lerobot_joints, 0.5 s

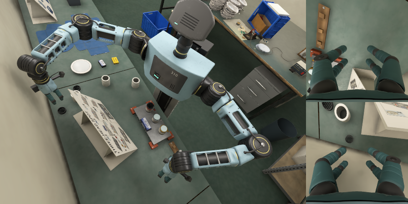R joints 101 61 -101 81 -84 90 115, 524 -383 224, -1 1 -100, 9 100 1, 47, tips 19 -32 131, 19 32 131, -19 31 131, -19 -31 131. L joints 93 70 -102 117 -94 81 47, 419 285 152, 0 0 -100, 100 1 0, 46, tips 19 31 131, 19 -31 131, -19 -32 131, -19 31 131. Torso joints 731. Base. Camera 633 163 944, -51 -18 -84, -59 78 19
{"right_j1.pos": 101.1, "right_j2.pos": 60.6, "right_j3.pos": -100.9, "right_j4.pos": 80.8, "right_j5.pos": -83.9, "right_j6.pos": 89.7, "right_j7.pos": 114.6, "right_grip.pos": 42, "right_thumb_x.pos": 19.1, "right_thumb_y.pos": -31.8, "right_thumb_z.pos": 131.2, "right_index_x.pos": 18.6, "right_index_y.pos": 31.6, "right_index_z.pos": 130.5, "right_middle_x.pos": -18.6, "right_middle_y.pos": 31.0, "right_middle_z.pos": 130.7, "right_ring_x.pos": -18.6, "right_ring_y.pos": -31.4, "right_ring_z.pos": 130.8, "left_j1.pos": 92.9, "left_j2.pos": 70.4, "left_j3.pos": -101.7, "left_j4.pos": 117.1, "left_j5.pos": -93.6, "left_j6.pos": 81.4, "left_j7.pos": 47.4, "left_grip.pos": 41, "left_thumb_x.pos": 18.9, "left_thumb_y.pos": 30.9, "left_thumb_z.pos": 130.8, "left_index_x.pos": 18.6, "left_index_y.pos": -31.1, "left_index_z.pos": 130.9, "left_middle_x.pos": -18.6, "left_middle_y.pos": -31.5, "left_middle_z.pos": 131.0, "left_ring_x.pos": -18.6, "left_ring_y.pos": 31.2, "left_ring_z.pos": 131.4, "t1.pos": 731.2, "forward.pos": 0.0, "left.pos": 0.0, "turn_left.pos": 0.0}

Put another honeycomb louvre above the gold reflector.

{"right_j1.pos": 83.9, "right_j2.pos": 59.6, "right_j3.pos": -104.2, "right_j4.pos": 70.6, "right_j5.pos": -86.2, "right_j6.pos": 70.5, "right_j7.pos": 112.5, "right_grip.pos": 43, "right_thumb_x.pos": 19.1, "right_thumb_y.pos": -31.8, "right_thumb_z.pos": 131.2, "right_index_x.pos": 18.6, "right_index_y.pos": 31.9, "right_index_z.pos": 130.6, "right_middle_x.pos": -18.6, "right_middle_y.pos": 32.1, "right_middle_z.pos": 130.7, "right_ring_x.pos": -18.6, "right_ring_y.pos": -32.0, "right_ring_z.pos": 130.8, "left_j1.pos": 92.9, "left_j2.pos": 70.3, "left_j3.pos": -101.7, "left_j4.pos": 117.0, "left_j5.pos": -93.6, "left_j6.pos": 81.4, "left_j7.pos": 47.3, "left_grip.pos": 41, "left_thumb_x.pos": 19.5, "left_thumb_y.pos": 31.3, "left_thumb_z.pos": 130.8, "left_index_x.pos": 18.6, "left_index_y.pos": -31.5, "left_index_z.pos": 130.9, "left_middle_x.pos": -18.6, "left_middle_y.pos": -31.9, "left_middle_z.pos": 130.8, "left_ring_x.pos": -18.6, "left_ring_y.pos": 31.1, "left_ring_z.pos": 131.5, "t1.pos": 731.2, "forward.pos": 0.0, "left.pos": 0.0, "turn_left.pos": 0.0}
